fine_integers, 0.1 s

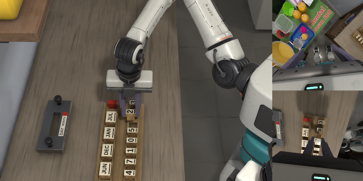R 274 -438 92, 1 0 -100, -64 76 -1, 31. L 436 61 288, 0 0 -100, 0 -100 0, 128. Base. Camera 825 111 1072, -48 -46 -75, -67 74 -2
27432,-43753,9187,-10758,29469,-69,3069,43620,6066,28838,31411,16,16,12800,0,0,0

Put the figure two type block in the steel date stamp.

30384,-46218,10993,-10770,29485,-7,80,43658,6035,28821,31411,19,10,12800,1,-2,0
